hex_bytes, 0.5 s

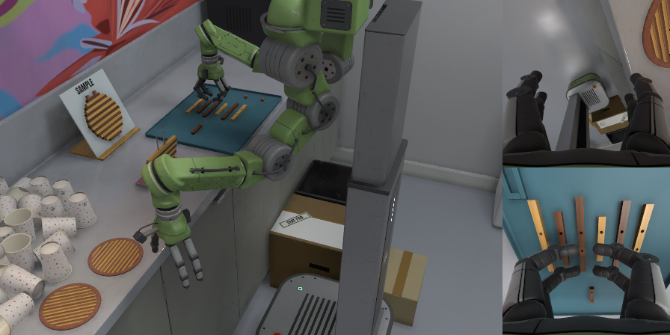R -167 889 1770, 0 100 0, 92 0 -40, 18, tips 18 -17 130, 18 17 131, -18 17 130, -18 -17 131. L -206 897 930, 0 100 0, -60 0 80, 126, tips 18 74 147, 18 -74 147, -18 -74 147, -18 74 147. Base. Camera 940, -2 56 83, 100 3 0

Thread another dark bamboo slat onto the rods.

A777AB94A800800800DBA8008008008008008008008008008008008007FA8067FC800800800000800800800800800800800800800800800800800800800
